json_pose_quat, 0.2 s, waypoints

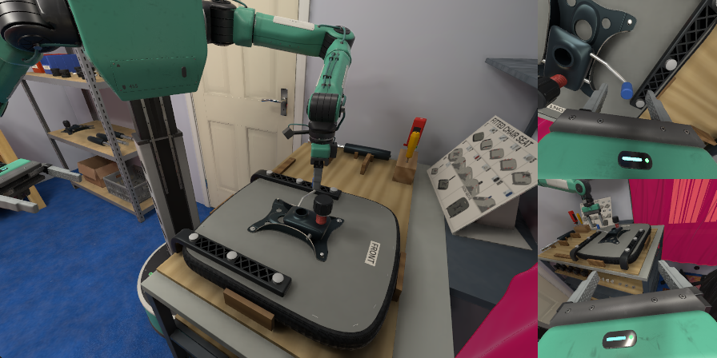R 292 -317 229, 63 73 -26, 76 -65 -1, 110. L 533 282 159, 0 0 -100, -69 73 0, 70. Base. Camera 947 -195 523, -70 51 -51, 59 80 -1
{"right": {"position": [0.292, -0.317, 0.229], "rotation": [0.256, -0.724, -0.328, -0.550], "gripper": 0.110}, "left": {"position": [0.533, 0.282, 0.159], "rotation": [0.002, 0.369, -0.929, -0.001], "gripper": 0.070}, "base": [0.000, 0.000, 0.000]}

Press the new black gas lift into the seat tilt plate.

{"left": {"position": [0.533, 0.283, 0.173], "rotation": [0.002, 0.371, -0.929, -0.001]}}
